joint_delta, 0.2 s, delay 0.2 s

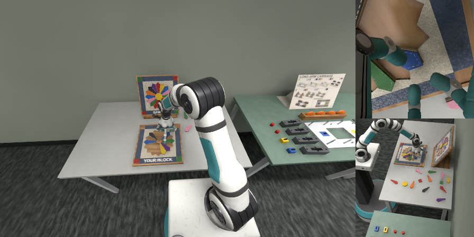R joints -25 36 102 2 42 102, 552 235 59, 0 2 -100, 20 -98 -2, 40, tips 0 -28 133, 111 -36 131, 17 23 133, -17 22 132, -113 -36 129. Torso joints 654. Base. Camera 20 184 797, 66 -4 -75, -5 -100 0

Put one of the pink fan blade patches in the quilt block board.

R613494512508513623500t500501500i502499498m500500500r500500500l500500500 B500500500
